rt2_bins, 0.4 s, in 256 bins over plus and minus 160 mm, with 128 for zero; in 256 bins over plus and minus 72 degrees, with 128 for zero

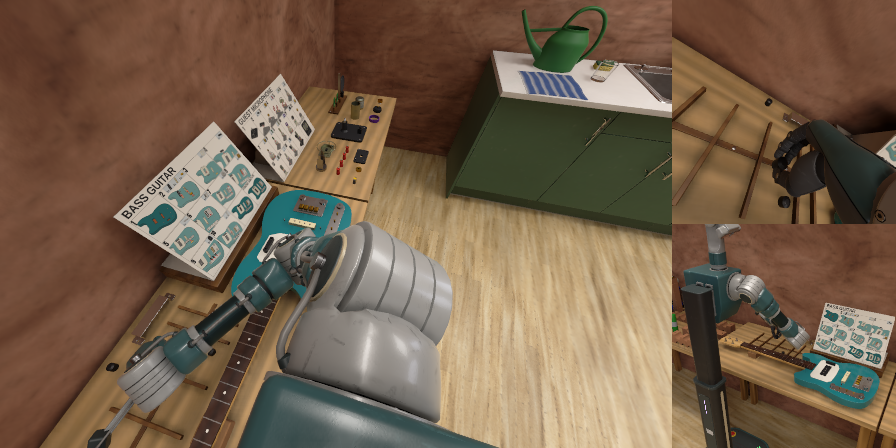R 475 -42 97, -1 1 -100, 98 -18 -1, 10, tips 15 34 124, 24 59 125, 6 59 125, -10 42 57, -22 42 51. Base. Head -74 53. Camera 73 -75 769, 16 -58 -80, -96 -27 0

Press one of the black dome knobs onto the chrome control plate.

0 139 42 134 128 127 89 255 128 128 128 128 128 128 128 128 128 128 129 127 128 128 128 128 128 128 128 128
